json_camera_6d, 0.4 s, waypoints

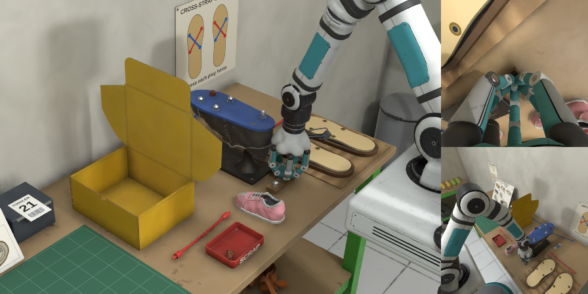R 181 72 1835, -7 81 58, -65 40 -64, 10, tips 0 -13 147, 12 -4 145, 8 10 146, -8 11 146, -13 -4 146. Base. Camera 1906, 3 -84 -55
{"arm": {"position": [0.181, 0.072, 1.835], "rotation": [0.755, 0.421, -0.503, -0.653, 0.404, -0.641], "gripper": 0.010, "thumb": [0.000, -0.013, 0.147], "index": [0.012, -0.004, 0.145], "middle": [0.008, 0.010, 0.146], "ring": [-0.008, 0.011, 0.146], "little": [-0.013, -0.004, 0.146]}, "base": [0.000, 0.000, 0.000]}

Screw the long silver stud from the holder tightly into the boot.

{"arm": {"position": [0.192, 0.038, 1.808], "rotation": [0.755, 0.422, -0.502, -0.652, 0.405, -0.641], "gripper": 0.000, "thumb": [0.000, 0.000, 0.139], "index": [-0.002, 0.001, 0.136], "middle": [-0.003, -0.004, 0.134], "ring": [0.002, -0.003, 0.135], "little": [0.003, 0.000, 0.136]}, "base": [0.000, 0.000, 0.000]}
